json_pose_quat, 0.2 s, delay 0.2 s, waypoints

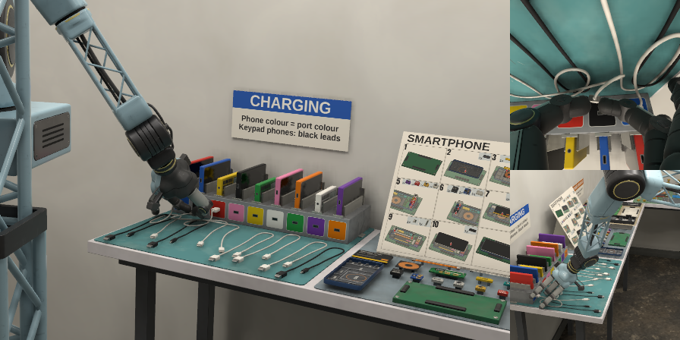R 787 -204 26, 60 -26 -76, 47 88 7, 8, tips 0 -17 159, 30 105 171, 0 14 161, -30 105 171. Camera -938 -543 495, 97 10 -20, 12 -99 5
{"arm": {"position": [0.787, -0.204, 0.026], "rotation": [0.345, 0.239, 0.906, -0.055], "gripper": 0.008, "thumb": [0.000, -0.017, 0.159], "index": [0.030, 0.105, 0.171], "middle": [0.000, 0.014, 0.161], "ring": [-0.030, 0.105, 0.171]}}

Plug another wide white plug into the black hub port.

{"arm": {"position": [0.780, -0.204, 0.035], "rotation": [0.345, 0.242, 0.905, -0.056], "gripper": 0.000, "thumb": [0.000, -0.009, 0.154], "index": [0.030, 0.097, 0.175], "middle": [0.000, 0.002, 0.154], "ring": [-0.030, 0.101, 0.174]}}
